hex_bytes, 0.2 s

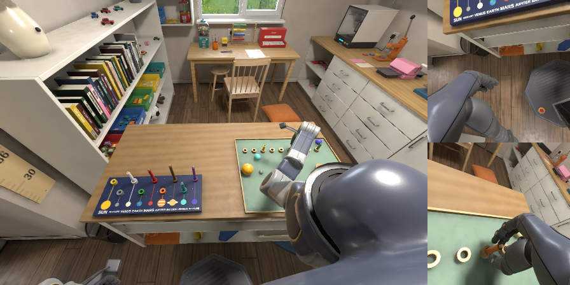R 437 666 578, 0 100 0, 54 0 84, 19, tips 15 30 125, 24 63 126, 7 64 126, -10 40 66, -21 39 60. L -261 594 -35, 31 85 -43, 50 -53 -68, 96, tips 15 12 123, 21 -106 124, 4 -106 125, -13 -107 122, -28 -104 102. Base. Head -26 48. Camera 729, 0 74 67, 100 0 0

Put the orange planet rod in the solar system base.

800800800800800800E7B8018208018017BD8028007D0801800800800800800800800800800800800800000800800800800800800800800800800800800800800800800800800800800
